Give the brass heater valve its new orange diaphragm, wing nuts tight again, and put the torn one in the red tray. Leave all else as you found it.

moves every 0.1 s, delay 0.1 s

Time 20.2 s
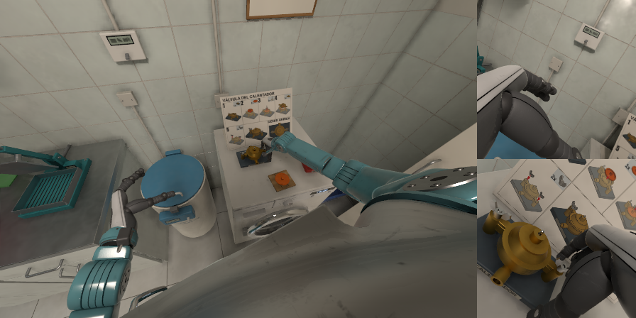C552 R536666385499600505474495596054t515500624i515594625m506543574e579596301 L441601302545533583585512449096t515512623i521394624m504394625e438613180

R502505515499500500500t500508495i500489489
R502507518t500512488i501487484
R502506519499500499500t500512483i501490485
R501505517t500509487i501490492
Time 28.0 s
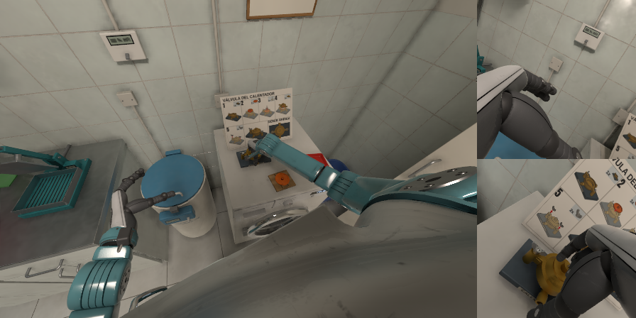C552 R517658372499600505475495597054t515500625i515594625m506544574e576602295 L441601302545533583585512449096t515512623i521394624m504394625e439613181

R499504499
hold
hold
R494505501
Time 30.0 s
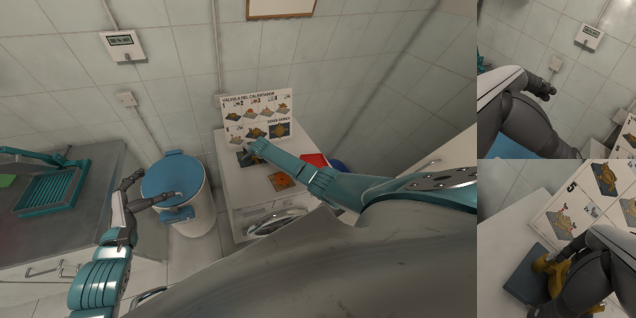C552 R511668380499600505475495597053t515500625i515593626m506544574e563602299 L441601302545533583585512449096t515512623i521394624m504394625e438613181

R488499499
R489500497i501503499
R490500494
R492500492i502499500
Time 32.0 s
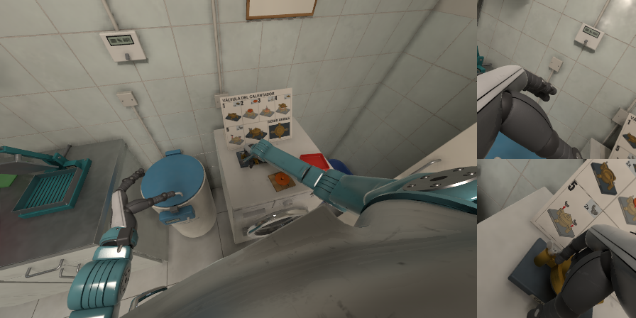C552 R512667376499600505474495597051t515500625i515588626m506544574e567603298 L441601302545533583585512449096t515512623i521394624m504394625e438613181

R495499509i499507499
R493499508i500508499
R491499506i500508499
R489500503i501508499
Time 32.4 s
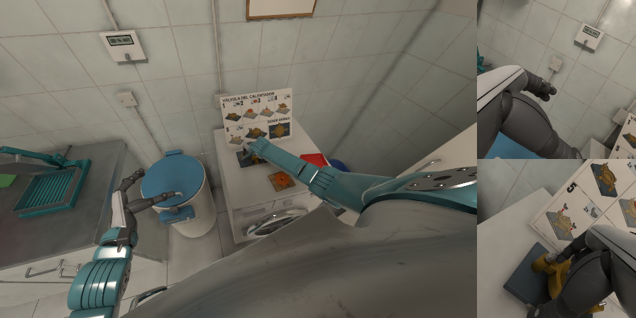C552 R511667380499600505475495597053t515500625i513592626m506544574e564602300 L441601302545533583585512449096t515512623i521394624m504394625e438613181

R488499500i501506499
R489499497i502504499
R490500495
R492500493i502499500
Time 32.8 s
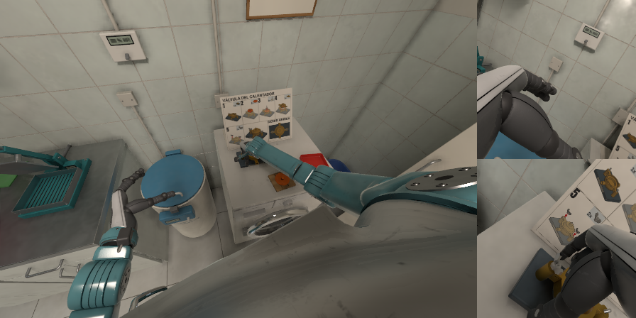C552 R507667379499600505475495597056t515500625i514599624m506544574e561602300 L441601302545533583585512449096t515512623i521394624m504394625e438613180

R494500491i502497501
R496500490i502495501
R499500490i502494501
R502500490i502493501
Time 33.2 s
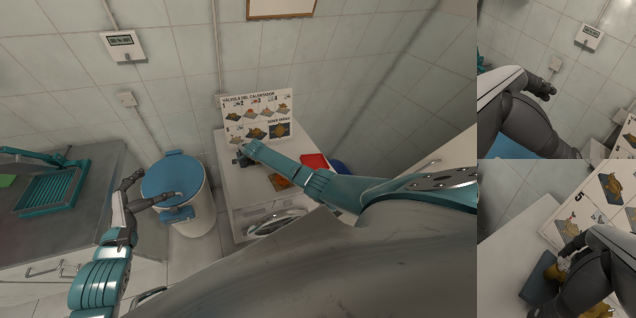C552 R505667376499600505475495597056t515500625i515599624m506544574e561603298 L441601302545533583585512449096t515512623i521394624m504394625e438613180

R505500491
R507500493i500493501
R509500495
R510501498i499493501
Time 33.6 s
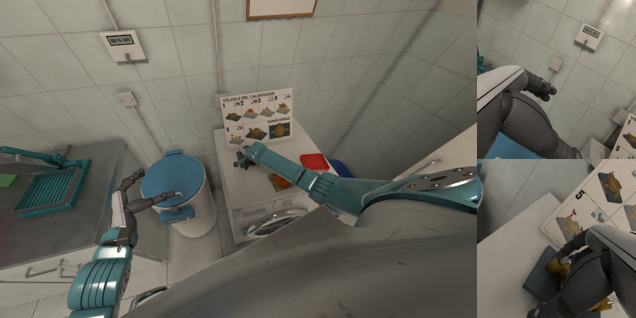C552 R507667373499600505474494597055t515500625i517596625m506544574e564604296 L441601302545533583585512449096t515512623i521394624m504394625e438613180

R511501500
R511500502i498495501
R511500505
R509500508i497499501
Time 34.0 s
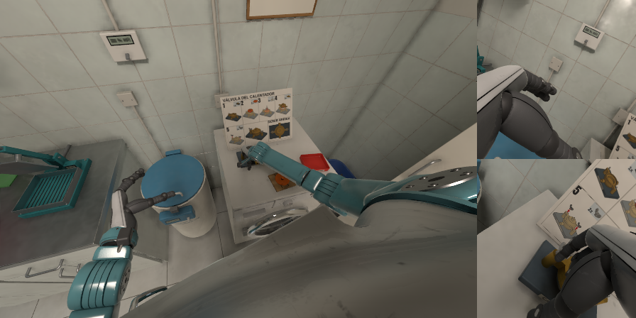C552 R511667373499600505474495596052t515500625i517590626m506544574e568604296 L441601302545533583585512449096t515512623i521394624m504394625e438613181

R507500510i497501500
R505500511i498503500
R502500511i498505499
R498499510i499506499
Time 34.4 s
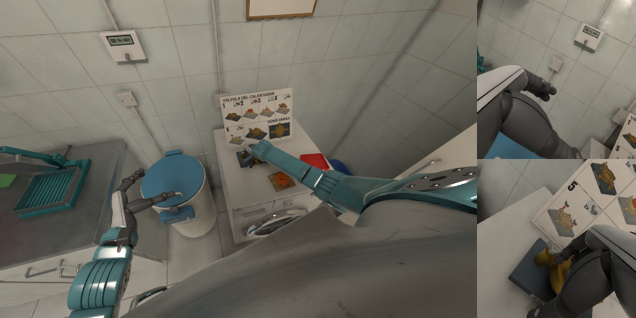C552 R513667376499600505474495597051t515500625i515588627m506544574e567603297 L441601302545533583585512449096t515512623i521394624m504394625e438613181

R495499509i499507498
R493499508i500508498
R491499507i500509498
R490499504i501508499
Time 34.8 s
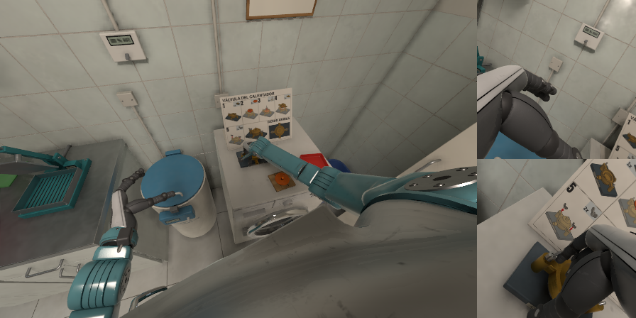C552 R510667380499600505475495597053t515500625i513593625m506544574e563602300 L441601302545533583585512449096t515512623i521394624m504394625e438613181

R489499500
R489499498i502504500
R489500495i502501500
R491500493i502499500
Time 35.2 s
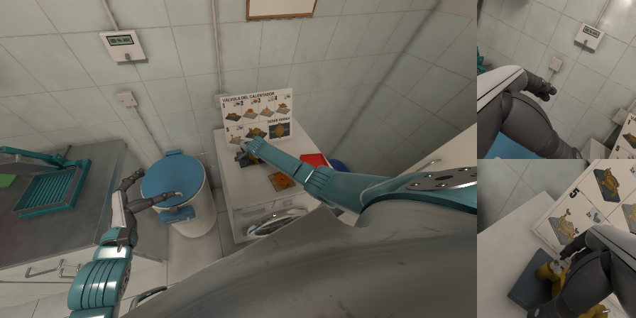C552 R507667379499600505475495597057t515500625i514600624m506544574e560602300 L441601302545533583585512449096t515512623i521394624m504394625e438613180

R493500491i502497501
R496500490i502496501
R498500490i502495501
Ri502494501
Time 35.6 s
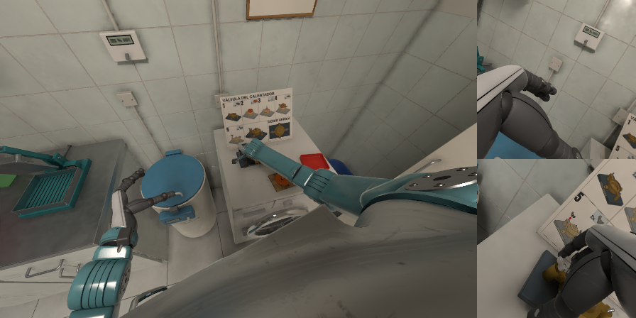C552 R505667376499600505475495597056t515500625i515599624m506544574e560603298 L441601302545533583585512449096t515512623i521394624m504394625e438613180

Ri501493501
R500500499
Ri500494501
Ri500494501
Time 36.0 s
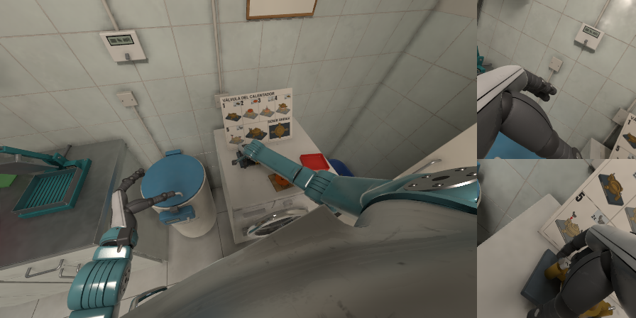C552 R505667375499600505475495597055t515500625i516596625m506544574e561604297 L441601302545533583585512449096t515512623i521394624m504394625e438613180

Ri500494501
hold
hold
Ri499495501
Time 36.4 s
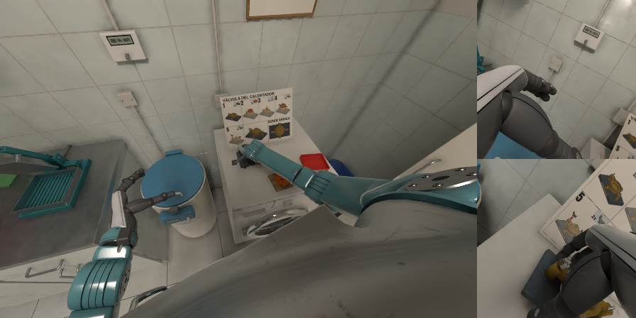C552 R505667375499600505475495597054t515500625i516594625m506544574e561604297 L441601302545533583585512449096t515512623i521394624m504394625e438613180

hold
R502500498
R504500494
R506500493
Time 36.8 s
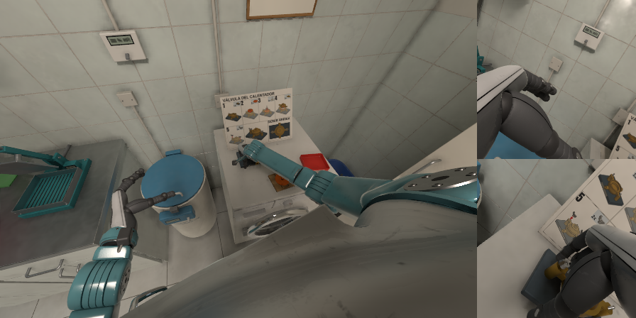C552 R505667375499600505475494597054t515500625i515593626m506544574e562604297 L441601302545533583585512449096t515512623i521394624m504394625e438613180

R508501493i499496500
R510500496i499497500
R511500499
R511500502e510497503
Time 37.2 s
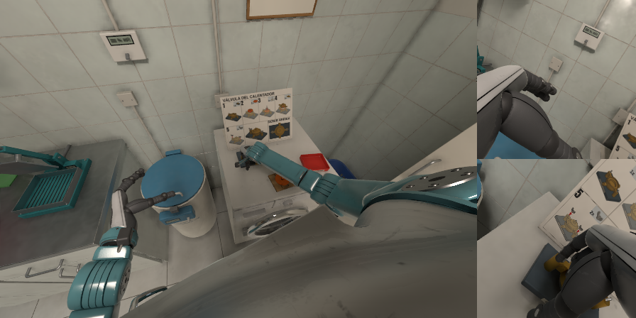C552 R508667372499600505474495596053t515500625i516592626m506544574e565605295 L441601302545533583585512449096t515512623i521394624m504394625e438613180

R510500504i499499500
R509500507i498500500
R508500509i498502500
R506499510i498503499
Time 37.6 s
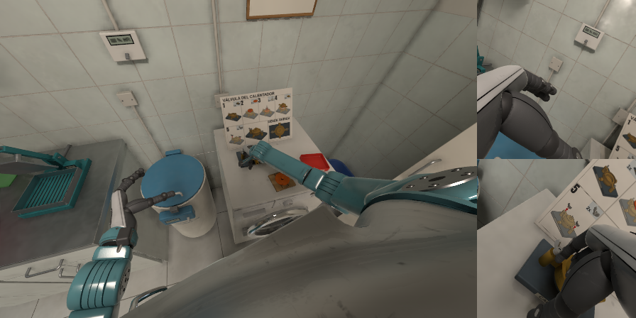C552 R512667374499600505474495596052t515500625i515590626m506544574e568603296 L441601302545533583585512449096t515512623i521394624m504394625e438613181

R503499511i499504499
R499499511i499505499
R497499510i499506499
R494499508i499507499
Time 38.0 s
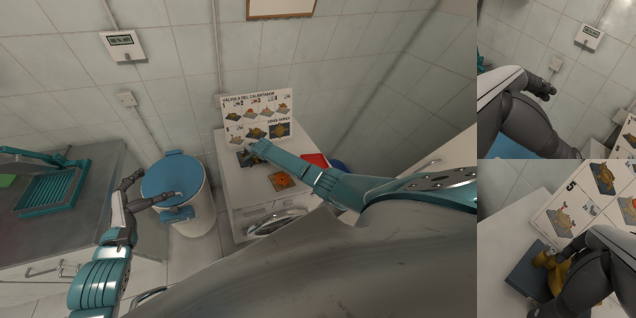C552 R513667378499600505475495597052t515500625i514590626m506544574e567602299 L441601302545533583585512449096t515512623i521394624m504394625e438613181

R491499507i500508499
R490499505i501507499
R489499502
R489499499i502504499
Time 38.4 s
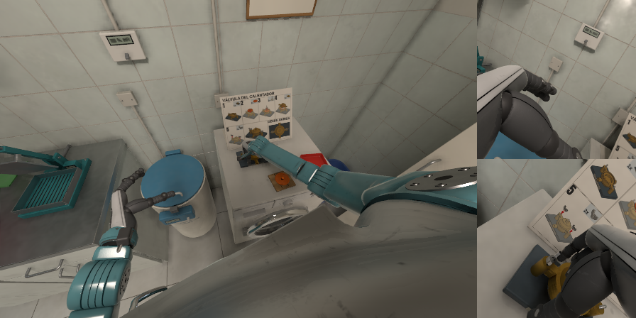C552 R509666380499600505475495597055t515500625i513596625m506544574e562601301 L441601302545533583585512449096t515512623i521394624m504394625e438613181

R489500496
R490500494i502500500
R492500492i502498501
R495500491i502496501
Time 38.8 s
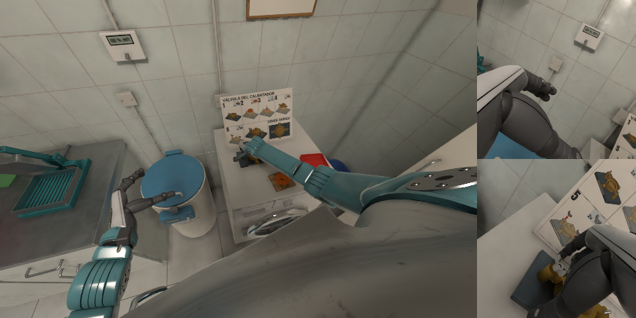C552 R506666378499600505475495597057t515500625i514600624m506544574e561602300 L441601302545533583585512449096t515512623i521394624m504394625e438613180

R497500490i502495501
R500500490i501494501
R503501490i501494502
R505501492i501493502
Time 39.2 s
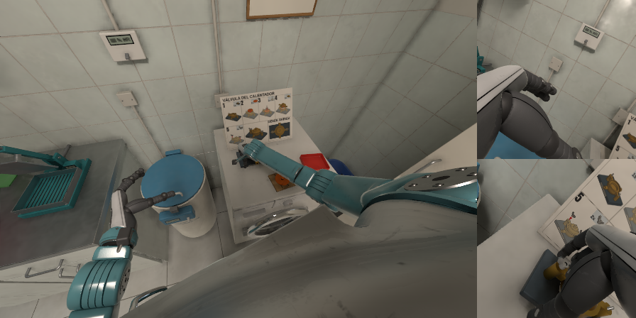C552 R505666375499600505475494597056t515500625i516598624m506544574e562603298 L441601302545533583585512449096t515512623i521394624m504394625e438613180

R508500493
R510500496i500492501
R511500498
R511501501i498494500
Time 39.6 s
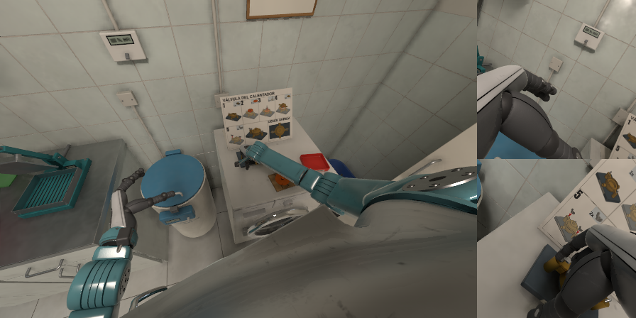C552 R508666372499600505474494597054t515500625i517594626m506544574e565604296 L441601302545533583585512449096t515512623i521394624m504394625e438613180

R511501503
R510500506i497498500
R509500508i497500500
R507500510i497502500
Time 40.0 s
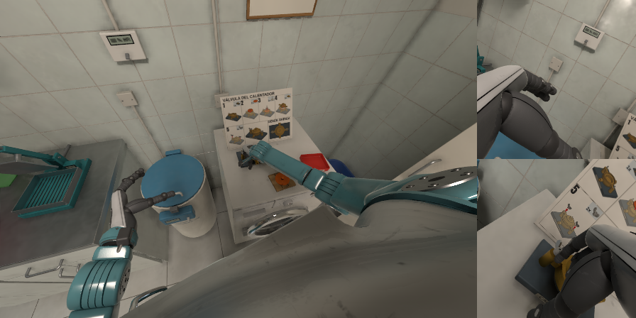C552 R511666374499600505474495596051t515500625i516588626m506544574e568604296 L441601302545533583585512449096t515512623i521394624m504394625e438613181

R504500511i498504499
R500499511i499506499
R497499510i499507499
R495500508i500505499
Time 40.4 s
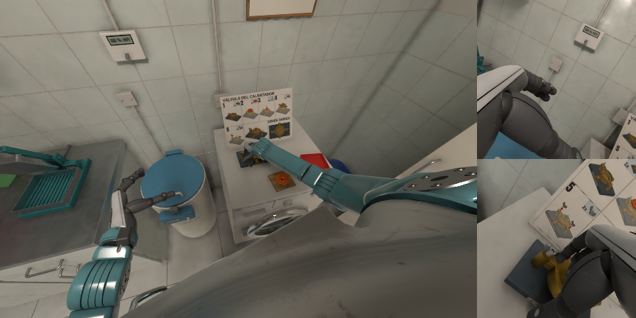C552 R512666378499600505475495597053t515500625i514592626m506544574e567602298 L441601302545533583585512449096t515512623i521394624m504394625e438613181

R493500506i501501500
R491500504
R491500502
R491500499
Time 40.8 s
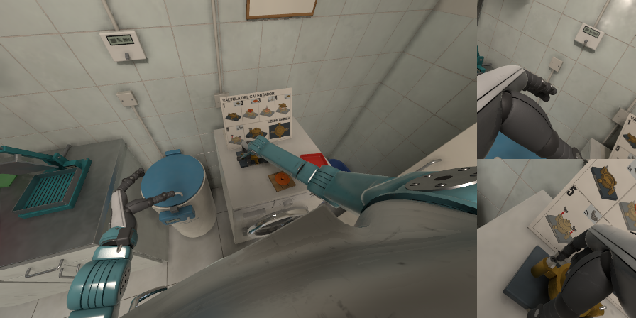C552 R509666380499600505475495597054t515500625i515594625m506544574e563602300 L441601302545533583585512449096t515512623i521394624m504394625e438613181

R491500497
R492500495
R494499493
R496500494
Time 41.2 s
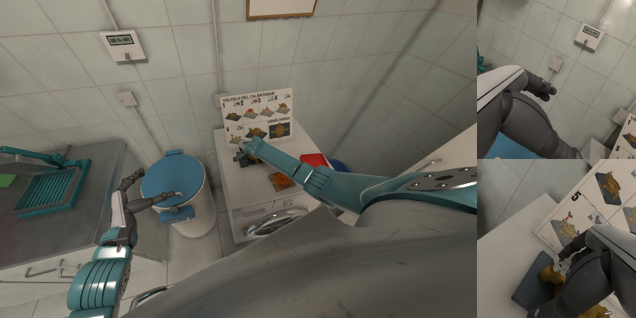C552 R506666379499600505475495597054t515500625i515594625m506544574e560602300 L441601302545533583585512449096t515512623i521394624m504394625e438613181

hold
hold
R500501502
R501504511499500500500t500504499i500494497
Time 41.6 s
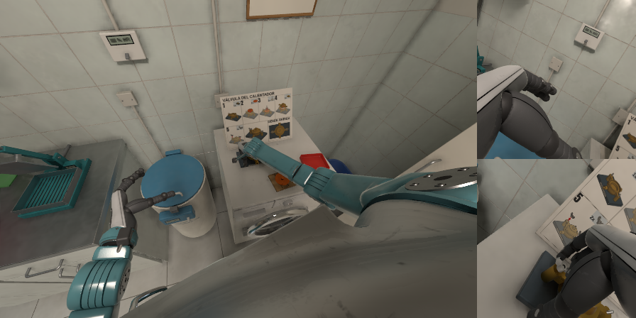C552 R505666377499600505475495597054t515500625i515594625m506544574e560603299 L441601302545533583585512449096t515512623i521394624m504394625e438613180

R503507521t500507495i500488489
R504508525499499500500t500511488i500487484
R503507522499499500500t501511484i501490486
R502504513t501509487i502490493
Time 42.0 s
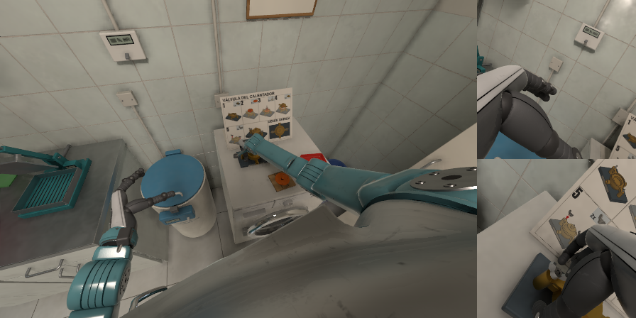C552 R506670387499600503474497596034t516512614i515578610m506544574e553598306 L441601302545533583585512449096t515512623i521394624m504394625e438613180

R501501505t501511493i501492498
Rt500504497i500498498
Rt501513496i502489495m500500498
Rt500502499i500498500m500500501
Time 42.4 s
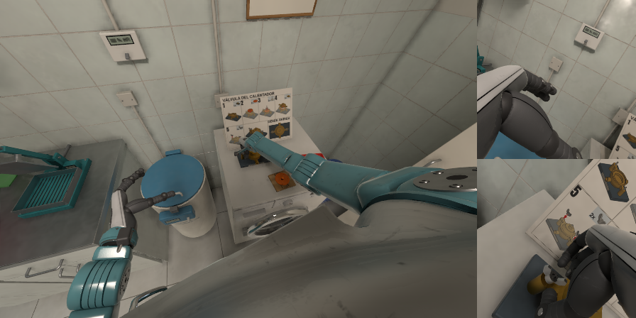C552 R507670388499600503474496596022t516521607i517572607m506544574e552597307 L441601302545533583585512449096t515512623i521394624m504394625e438613181

Rm500500501
Rt501499501i500501502
R500501499t501502501i501496501
R500502499t501504500
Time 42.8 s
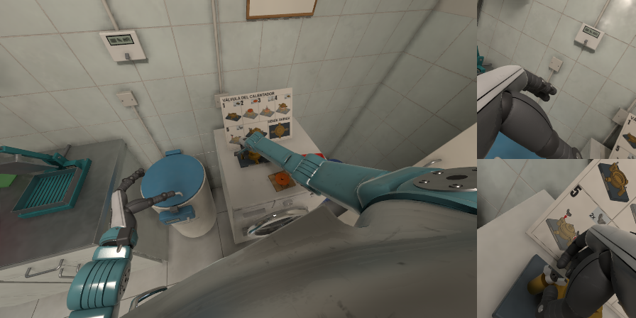C552 R507670388499600503474496596016t517525606i518567608m506544574e552597307 L441601302545533583585512449096t515512623i521394624m504394625e438613181

Rt500504500i500495500
Rt500504500i500495500
Ri500495500
Rt500503500i500495500
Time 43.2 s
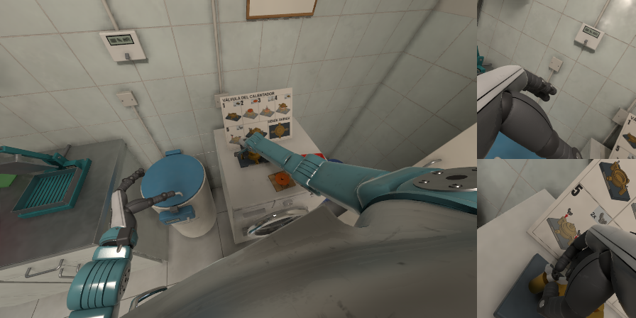C552 R507670388499600503474496596009t517529606i518562608m506544574e552597307 L441601302545533583585512449096t515512623i521394624m504394625e438613181

Rt500503500i500495500
Rt500503500i500500499
Rt500504500i500501499
Rt500502500
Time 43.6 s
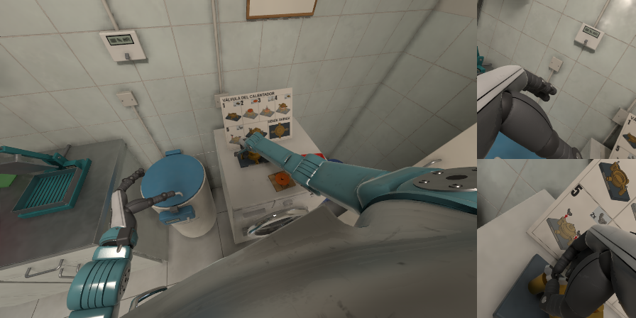C552 R507670388499600503474496596004t517532607i518559608m506544574e552597307 L441601302545533583585512449096t515512623i521394624m504394625e438613180

Rt501501499i501495499m500500499
Ri501494498m500500497
Ri500495499
Rt500501499i500496499m500500497
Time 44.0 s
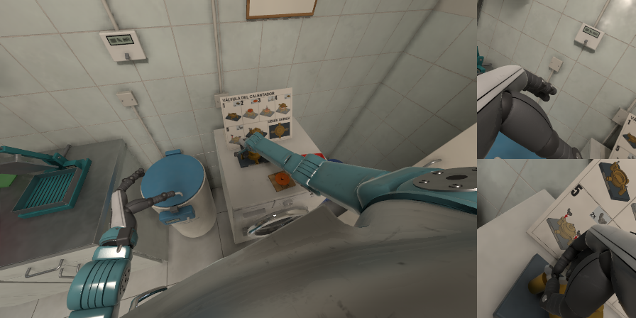C552 R507670388499600503474496596003t518533606i518558608m507544572e552597306 L441601302545533583585512449096t515512623i521394624m504394625e438613180

Rt500502499m500500497
Ri501496498m500500497
Rt500503499m500500497
Ri501495497m500500497
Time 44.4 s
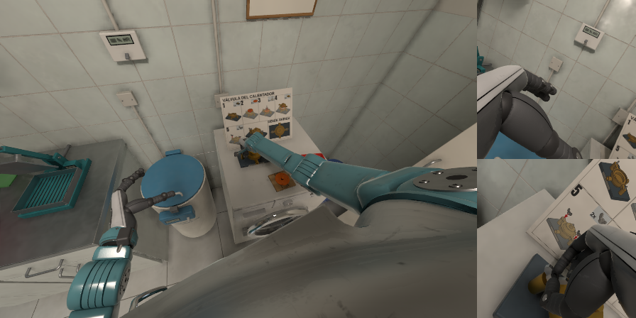C552 R507670388499600503474496596003t518534606i518558608m507544569e552597307 L441601302545533583585512449096t515512623i521394624m504394625e438613180

Rt500503498m500500497
Rm500500497
Rt500504498i501494497m500500497
hold
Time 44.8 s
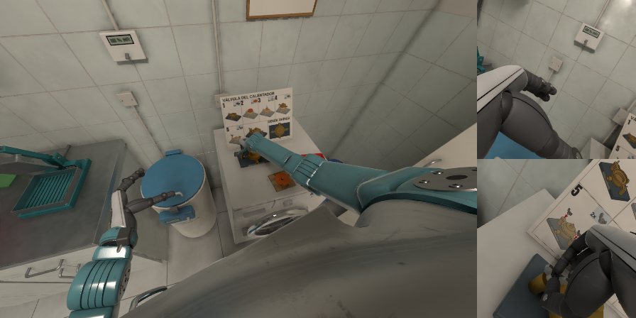C552 R507670388499600503474497596002t518534606i518558608m507544565e552597307 L441601302545533583585512449096t515512623i521394624m504394625e438613180

Rm500501498
R499499499
R499491499
R499483499
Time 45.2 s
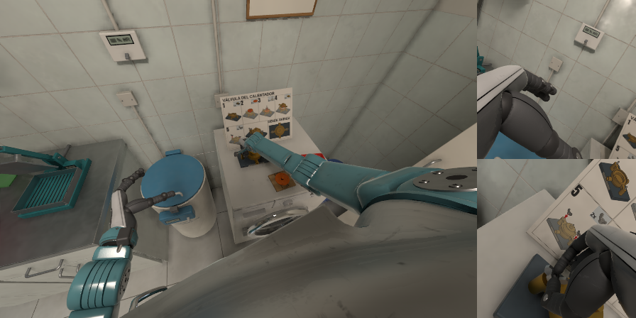C552 R506670388499600503474497596002t517534606i518558608m507545563e552597306 L441601302545533583585512449096t515512623i521394624m504394625e438613180

R498481497
R496487496
R490497491
R484507486
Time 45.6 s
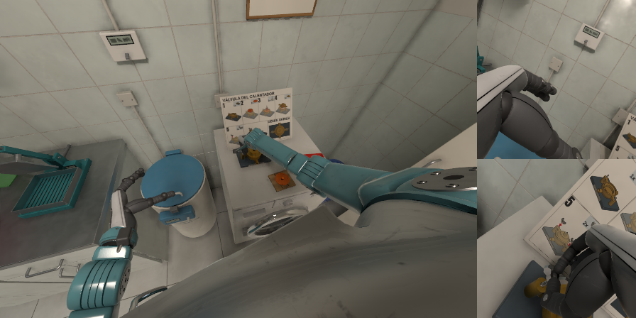C552 R505664386499600504474496596002t517534606i518558608m507545563e555598306 L441601302545533583585512449096t515512623i521394624m504394625e438613181

R478519480
R477527478
R480528481
R487524488
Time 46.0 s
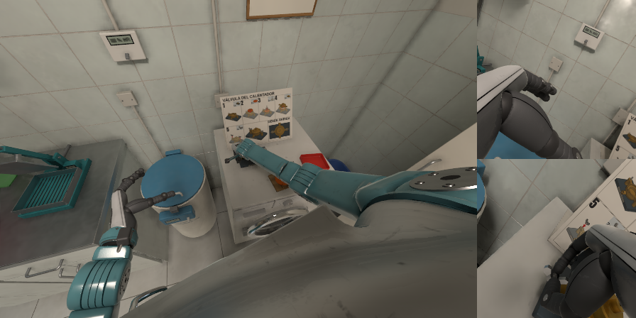C552 R495674377499600503474497596002t517534606i518558608m507545563e548602301 L441601302545533583585512449096t515512623i521394624m504394625e438613181

R493521493
R496519496
R497519498
R498517499
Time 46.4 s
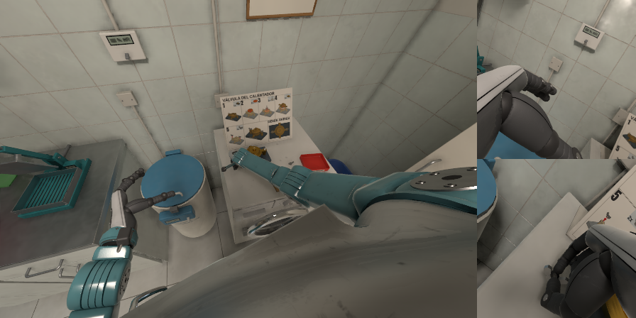C552 R493682375499600503474497596002t517534606i518558608m507545563e541601300 L441601302545533583585512449096t515512623i521394624m504394625e438613181

R499510499
R500504500
R501501500
hold
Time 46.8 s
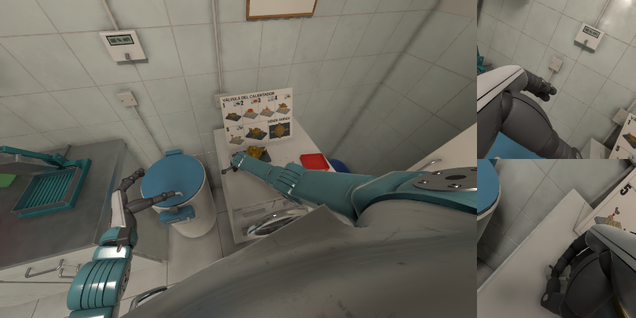C552 R492685375499600503474496596002t517534606i518558608m507545563e538600301 L441601302545533583585512449096t515512623i521394624m504394625e438613181

hold
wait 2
Rt501502499i501497498
Rt499500500i500499500
Rt500499500i500501500
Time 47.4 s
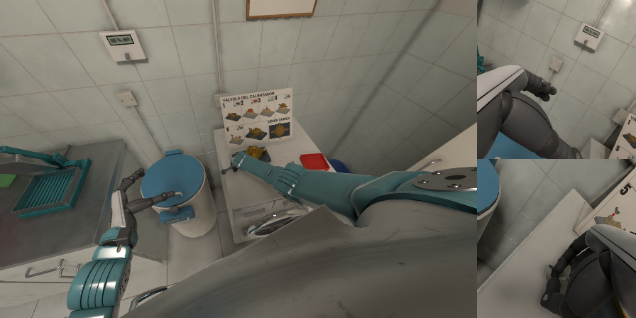C552 R493685375499600503474496596002t518534606i518558608m507545563e538600301 L441601302545533583585512449096t515512623i521394624m504394625e438613181

Rt500498500i500502500
Rt500497500i500502499
Rt500496501i500503500
Rt499492500i498509500m500499504
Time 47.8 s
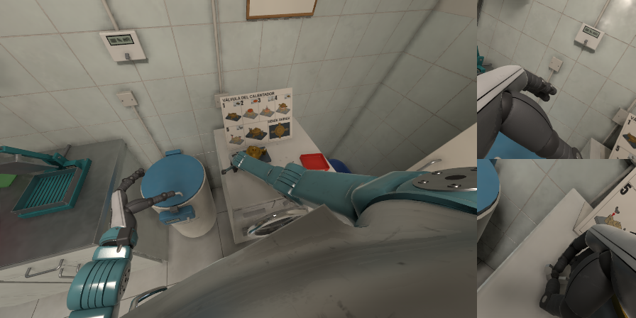C552 R493685375499600503474496596006t517531606i518560608m507545563e538600301 L441601302545533583585512449096t515512623i521394624m504394625e438613181

Ri499509500m500499506
Rm500500506
Rm500500506
R500499500m500500505
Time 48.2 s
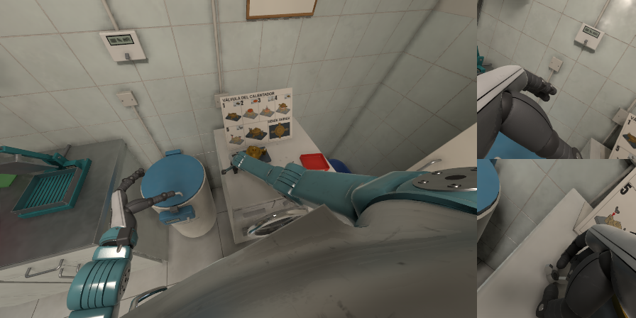C552 R493685375499600503474496596017t517524606i517569608m507544568e538600301 L441601302545533583585512449096t515512623i521394624m504394625e438613181

R500498500m500499504
hold
hold
Rm500500501
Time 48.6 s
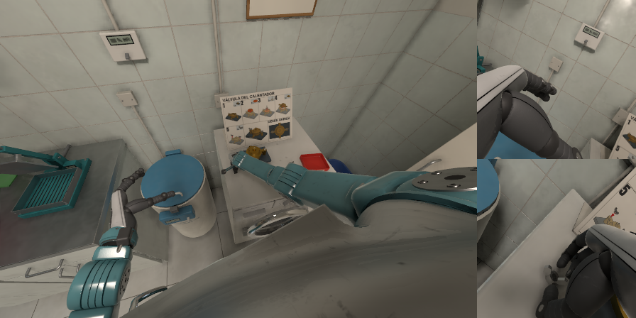C552 R493685375499600503474496596017t516524606i517570608m507543574e539601301 L441601302545533583585512449096t515512623i521394624m504394625e438613181

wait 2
R501487501t500496501i499504500
R502473501500501501500e526505498
R507468502500504502500e529505498
R512471503500508503500e525504498
